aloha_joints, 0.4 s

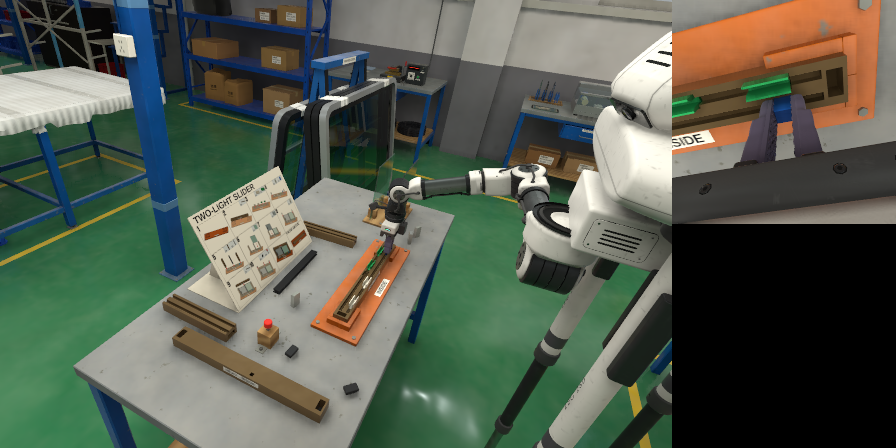R joints 85 95 -107 101 -88 72 14, 647 -303 59, 0 0 -100, 1 -100 0, 15. Torso joints 687. Base. Camera 387 760 804, 34 -78 -53, -89 -45 9
[1.483, 1.661, -1.866, 1.757, -1.538, 1.262, 0.243, 0.14, 0.687, 0.000, 0.000, 0.000]

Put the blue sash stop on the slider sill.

[1.481, 1.659, -1.870, 1.756, -1.541, 1.259, 0.244, 0.24, 0.687, 0.000, 0.000, 0.000]
